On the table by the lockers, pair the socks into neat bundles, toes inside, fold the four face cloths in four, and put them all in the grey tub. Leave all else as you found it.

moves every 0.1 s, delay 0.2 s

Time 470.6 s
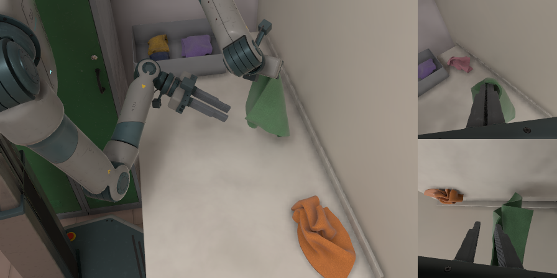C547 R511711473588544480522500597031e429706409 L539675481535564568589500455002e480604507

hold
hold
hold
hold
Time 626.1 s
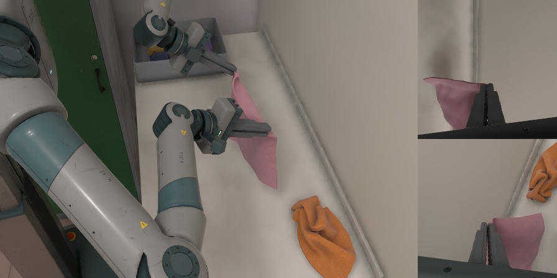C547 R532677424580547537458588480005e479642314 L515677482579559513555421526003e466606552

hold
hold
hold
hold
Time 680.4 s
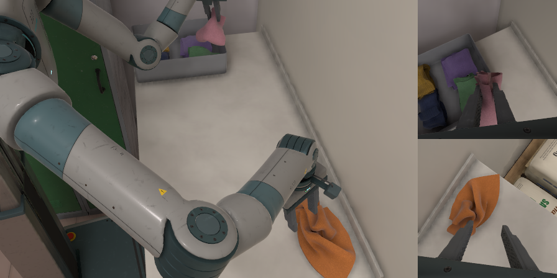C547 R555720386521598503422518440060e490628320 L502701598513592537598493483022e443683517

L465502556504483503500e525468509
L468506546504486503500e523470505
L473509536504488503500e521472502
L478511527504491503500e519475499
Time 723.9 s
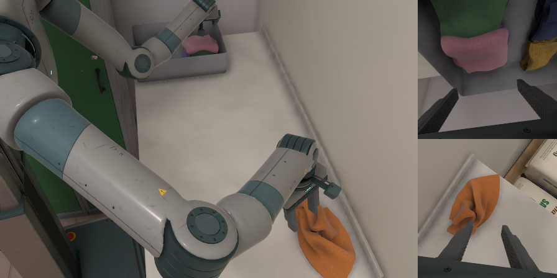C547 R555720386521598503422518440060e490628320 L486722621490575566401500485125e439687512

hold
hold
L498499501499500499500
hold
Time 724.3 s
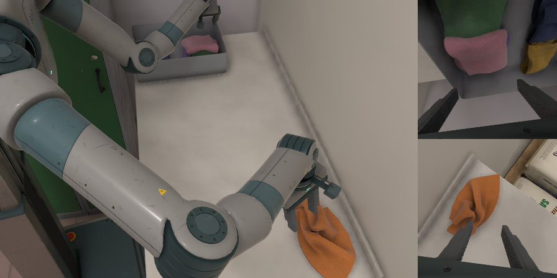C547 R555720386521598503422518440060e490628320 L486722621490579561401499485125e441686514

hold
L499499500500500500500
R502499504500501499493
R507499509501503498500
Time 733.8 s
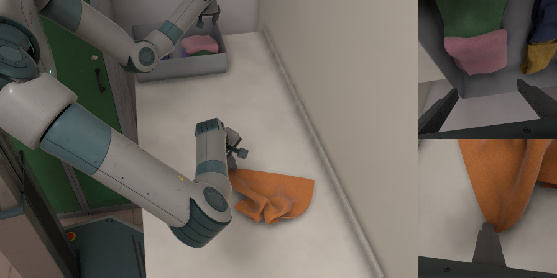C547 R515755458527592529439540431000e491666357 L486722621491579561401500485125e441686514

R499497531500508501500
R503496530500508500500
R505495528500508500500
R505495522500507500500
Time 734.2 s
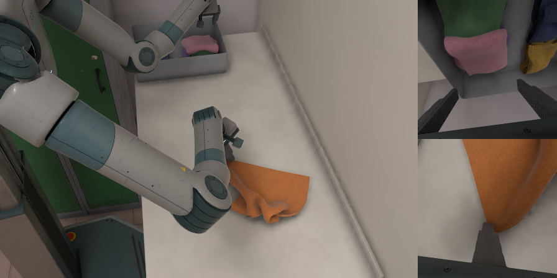C547 R514755469528592527433539436000e491670370 L486722621491579561401500485125e441686514

R504495517
R503497510500503499500
hold
hold
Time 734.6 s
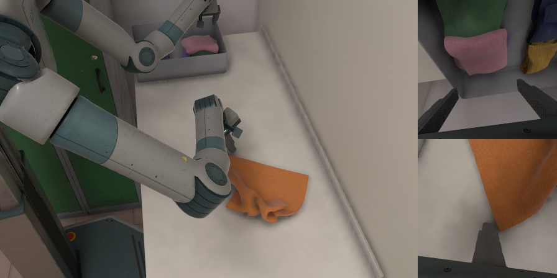C547 R516753475529592525429538441000e491671376 L486722621491579561401500485125e441686514

hold
hold
R502489498499499499510
R507479496498497499500
R515468492495495497500
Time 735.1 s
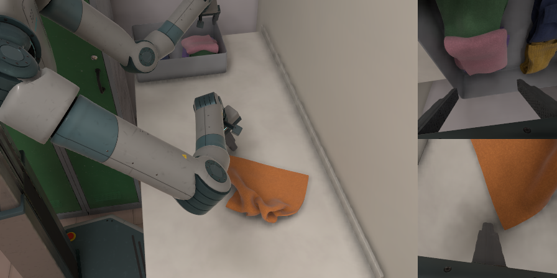C547 R517753477530592524429539442000e491671378 L486722621491579561401500485125e441686514

R522464489493493497505
R529469484491492497500
R536475479490492497504
R542482474489492497500
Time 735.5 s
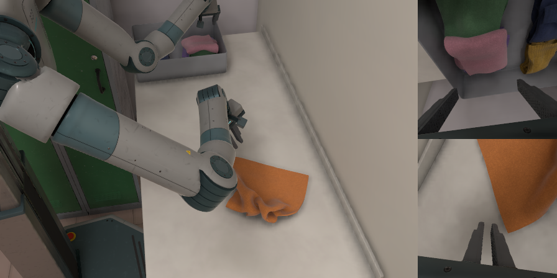C547 R521745475531592522432538437015e495666377 L486722621491579561401500485125e441686514

R547485471488492498504
R550488469488492499500
R551491468488492500503
R550494468489491501500
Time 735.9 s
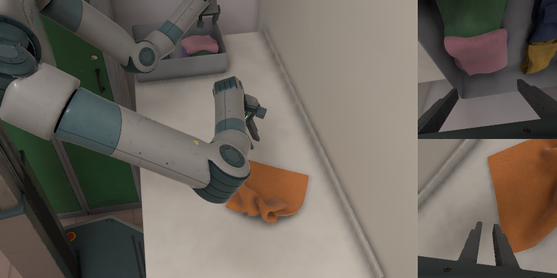C547 R534738467532594513440531426023e501656375 L486722621491579561401500485125e441686514

R549497470489489502500
R547502472489487503500
R544508474489486505504
R540512478490485506500
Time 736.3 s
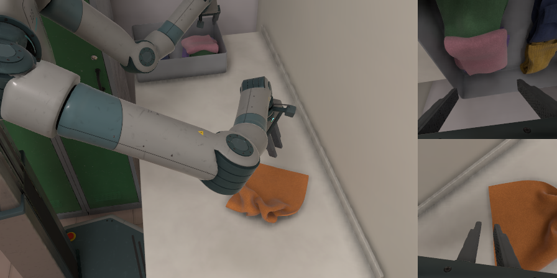C547 R551736456530595504448520417026e505649375 L486722621491579561401500485125e441686514

R534515480491486506500
R527514485493488505500
R520511488495491504500
R511506493
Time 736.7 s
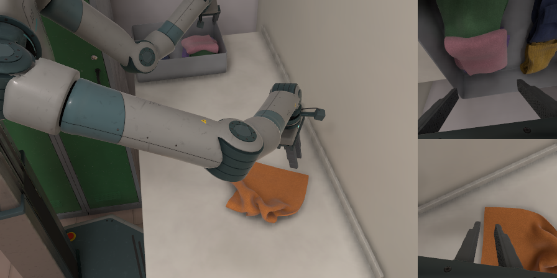C547 R564740448523597497461506408030e506646381 L486722621491579561401500485125e441686514

hold
R500500499499499500500
R499499499
hold
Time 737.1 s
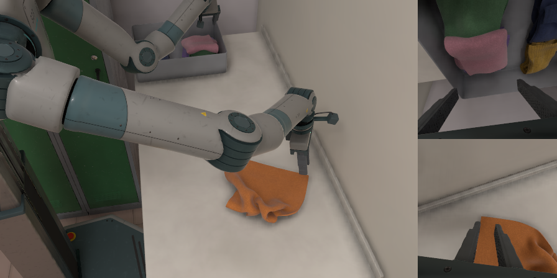C547 R570743445519598495469501405030e506646386 L486722621491579561401500485125e441686514

hold
hold
L501498499500499499500
L505496498501498497500
L510493496501498494500e502498500
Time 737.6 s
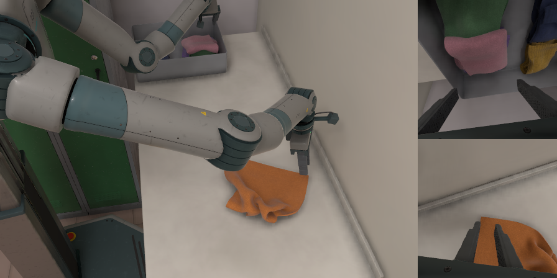C547 R570743445519598494469500405030e506646387 L486722621491579561401500485125e441686514

L515491494502497491500e500499501
L519488492502496489500e499500503
L524486490502494486500e499501504
L529484487501493484500e498501504
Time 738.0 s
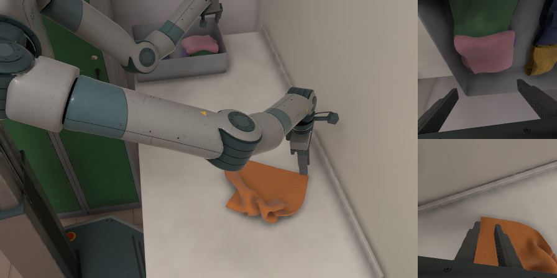C547 R570743445519598494469500405030e506646387 L490720620495579561402507483125e441685513

L534483483501493482500e498501504
L539482477500493480500e497501504
L542481472499492478500e496502503
L545481466497492476500e496503504
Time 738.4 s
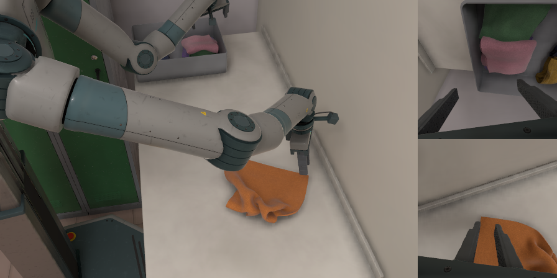C547 R570743445519598494469500405030e506646387 L500715615504578562406525475125e440686514

L547481460495492475500e495503504
L548483453493493475500e495504504
L548485445491493475500e494504504
L547488437488493475500e494504503
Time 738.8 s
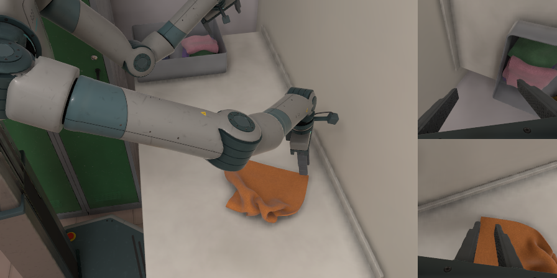C547 R570743445519598494469500405030e506646387 L515709603519577560419547465125e438687515

L545490430486494476500e493504503
L541494424484494478500e493504503
L536498418482495480500e493505503
L530502412480495483500e492505503
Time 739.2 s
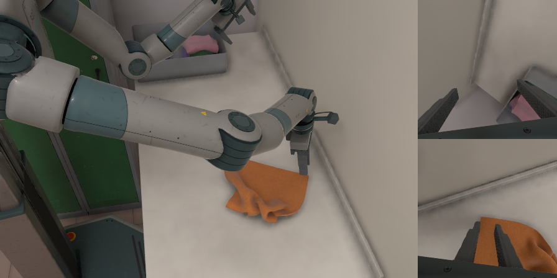C547 R570743445519598494469500405030e506646387 L530705582536577552438561452125e436689515

L523506408478495485500e492505503
L516510405477495488500e492504503
L508514404476496491500e492505503
L500517404476496495500e492505502
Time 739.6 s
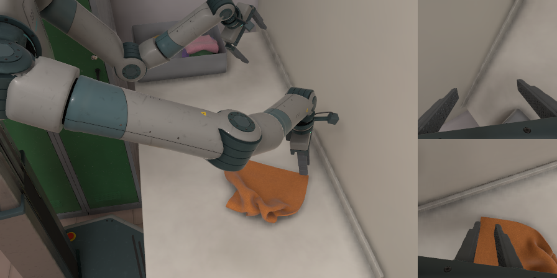C547 R570743445519598494469500405030e506646387 L540706549548580536455558432125e432692516

L492519406476496498500e492505502
L486521410477495500500e492504502
L479522415479495503500e492504502
L474523420480496505500e493504502
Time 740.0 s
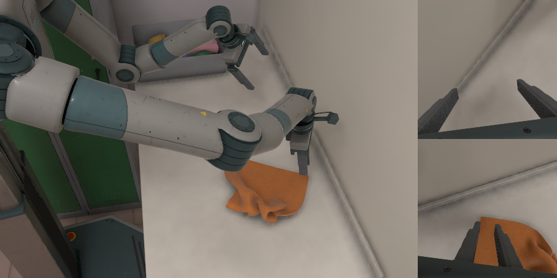C547 R570743445519598494469500405030e506646387 L539712522551584519461542418125e429694516

L470522426482496506500e493504502
L468521433484496507500e494504502
L468519441486496508500e494503502
L468518449488496508500e495502501
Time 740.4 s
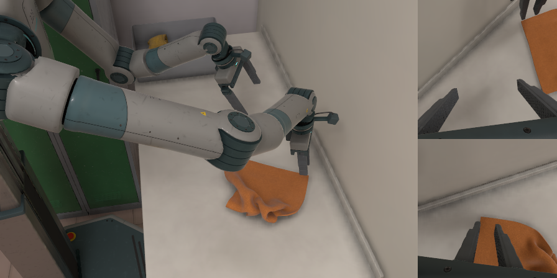C547 R570743445519598494469500405030e506646387 L530719496545589504464522409125e426695516

L470516457490497508500e496502501
R499499500 L473513464492497507500e497502501
L477510472493498506500e498501501
L482507479495498504500e499500501
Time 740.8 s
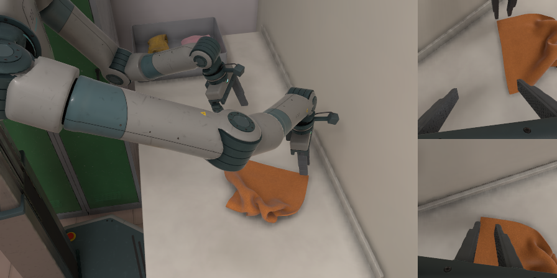C547 R570743445519598494469500405030e506646387 L519726478536593493468506406125e423697517

L488504487497499503500
hold
hold
hold
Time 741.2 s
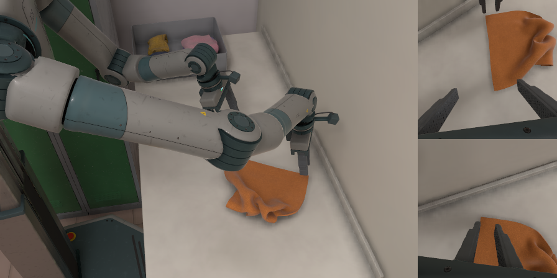C547 R570743445519598494469500405030e506646387 L514728473533594490469501405125e423697517

hold
L498503497500500501482
L497508493500500503460
L496518489501500506460
L495526486502500508460
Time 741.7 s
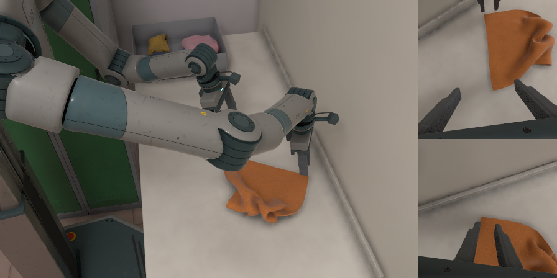C547 R570743445519598494469500405030e506646387 L514729472532594490469500405098e423697516

L494532487503500509470
L494533488503500509486
L495529492503500508500
L496524494502500506500
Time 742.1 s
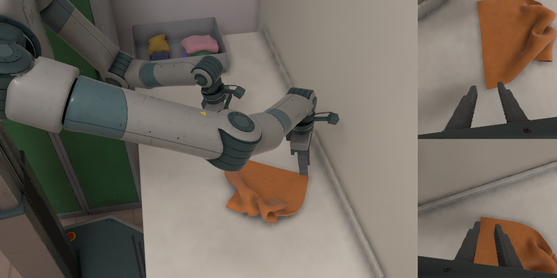C547 R570743445519598494469500405030e506646387 L512738468523597492469500405031e424697512

L497515497
hold
hold
hold
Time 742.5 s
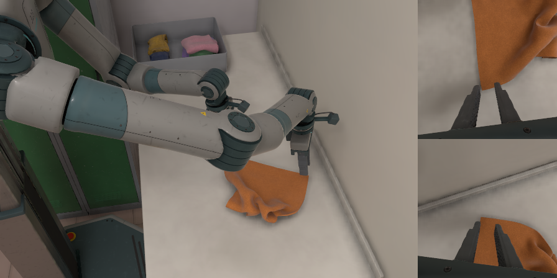C547 R570743445519598494469500405030e506646387 L511745466517598495469500405031e426697508

hold
R499506500501500503500 L500503499501500504500
R500513499502500507500 L501508498502500507500
R501522499503500508500 L502514497502500509500
R501526500502500507500 L501519498502500507500
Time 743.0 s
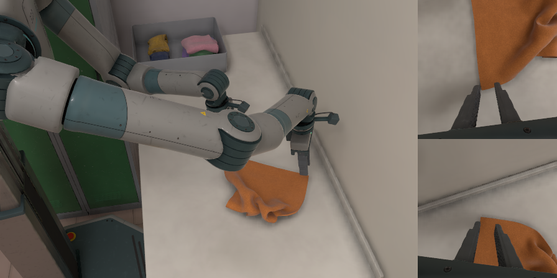C547 R570744445517598495469500405030e506647389 L511746466515599495469500405031e428696507

R499525500 L500520499
R498519500 L498518500501500502500
R497510500500500500500 L498511500
hold
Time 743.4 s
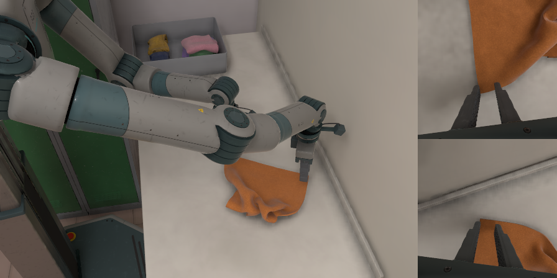C547 R571752444510599497469500405030e503651396 L512752465507600497469500405031e431694504

hold
hold
hold
R498499500
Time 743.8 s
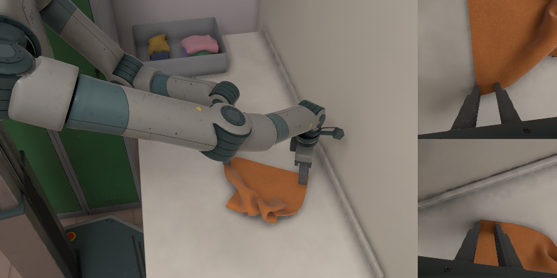C547 R571755444510599497469500405030e502652399 L512755465506600498469500405031e431694504

L499500501
R498500500 L499501501
L499502501
R498500499500500500497 L499503500500500500496
R498500498 L499503499
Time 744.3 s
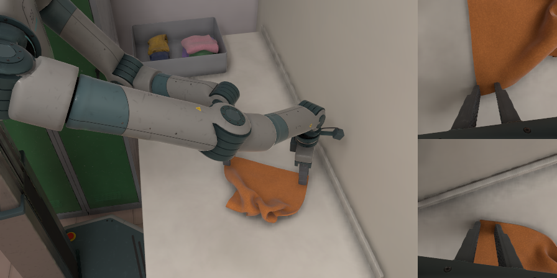C547 R571755444510599497469500405030e502653399 L512755465506600498469500405031e431694504

R498501497500500500495 L499503498500500500495
L498503497
R498501496500500500496 L498502497500500500496
R497501495 L498502496
